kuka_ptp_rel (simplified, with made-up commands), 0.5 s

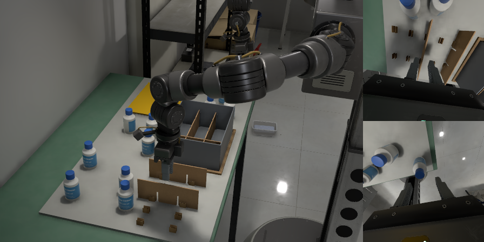R joints 100 39 -116 126 -70 7 -5, 373 -261 987, -21 0 -98, -1 -100 0, 59. L joints 104 62 -125 94 -67 5 -58, 474 508 966, 0 0 -100, 1 -100 0, 25. Torso joints 824. Base. Camera 140 1561 1824, 23 -82 -52, -96 -28 2

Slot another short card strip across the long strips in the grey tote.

R: PTP_REL {A1 -0.01, A2 0.09, A3 -0.02, A4 0.01, A5 0.02, A6 -0.04, A7 -0.08}
L: PTP_REL {A1 -6.80, A2 -0.89, A3 1.02, A4 -2.67, A5 5.16, A6 -2.39, A7 -0.66}
